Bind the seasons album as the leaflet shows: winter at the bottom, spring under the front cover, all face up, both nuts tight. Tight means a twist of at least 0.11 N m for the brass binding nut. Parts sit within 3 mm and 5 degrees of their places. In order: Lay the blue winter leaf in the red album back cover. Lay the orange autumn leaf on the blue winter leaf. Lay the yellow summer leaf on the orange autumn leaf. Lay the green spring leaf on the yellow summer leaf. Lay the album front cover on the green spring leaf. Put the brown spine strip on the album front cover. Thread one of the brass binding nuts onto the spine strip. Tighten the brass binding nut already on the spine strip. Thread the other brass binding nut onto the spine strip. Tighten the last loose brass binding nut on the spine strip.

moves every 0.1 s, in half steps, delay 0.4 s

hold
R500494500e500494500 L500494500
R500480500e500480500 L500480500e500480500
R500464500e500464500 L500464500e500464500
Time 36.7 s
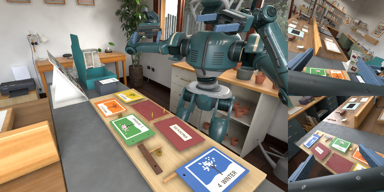C525 R501521448480551416403503524110e477539542 L551500392402507481480473594110e637559376

R500454500e500456497 L500454500e500454500
R500454500e500454500 L500454500e500454500
R500462500e502458504 L500464500e501462501
R500480500e502474504 L500480500e501478501
hold
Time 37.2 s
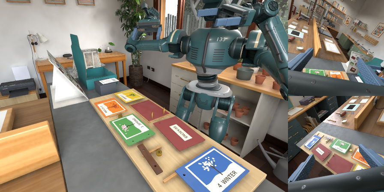C525 R501514448480551416403502524110e477532541 L551493391402507481480473594110e636552376

hold
R500498500
hold
hold
B501502498
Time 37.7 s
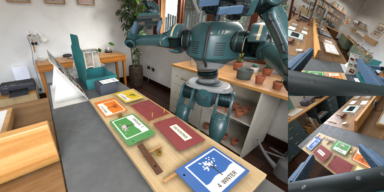C525 R501509448480551416403502525110e477527542 L551488391402507481480473594110e637547376

B503506494
B507511487
B511517480
B514523474
B517527470
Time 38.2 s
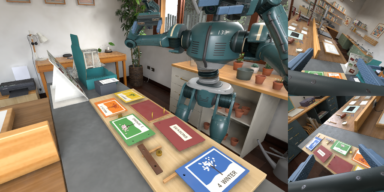C525 R501509448480550416403503525110e478527542 L550488391402507482481473594110e636547375

B519530466
B521533463
B522535460
B523536459
B523536459
